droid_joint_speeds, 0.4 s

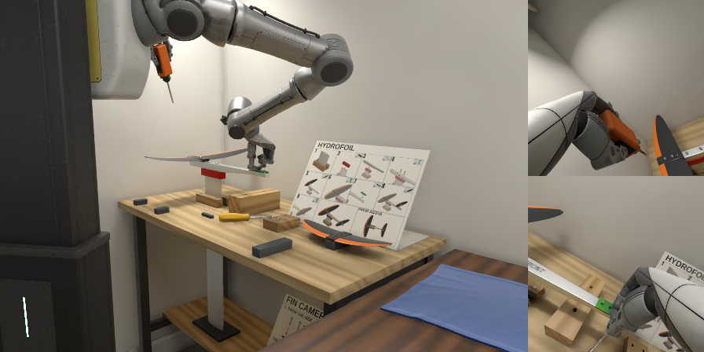R joints 44 70 -87 124 13 -76 132, 544 -331 172, 12 11 -99, 76 -65 2, 0, tips 18 41 122, 19 60 124, 7 47 80, -11 43 71. L joints 117 60 -114 129 29 -48 103, 635 35 550, 39 -9 -92, -82 42 -39, 36, tips 14 -25 134, 26 -76 136, 7 -77 136, -12 -67 131. Torso joints 883. Base. Camera -829 -554 391, 97 14 -17, 15 -99 0

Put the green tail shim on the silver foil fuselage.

[0.01, 0.25, 0.08, 0.26, 0.08, -0.03, -0.05, 1.00, 0.000, 0.000, 0.000, 0.001, -0.002, -0.002, 0.000, 0.000, 0.000, 0.000, 0.000, 0.000, 0.00, 0.00, 0.00, 0.01, 0.00, -0.01, 0.00, 0.80, 0.000, 0.000, 0.000, 0.000, 0.000, 0.000, 0.000, 0.000, 0.000, 0.000, -0.008, 0.001, 0.000, 0.000, 0.000, 0.000]
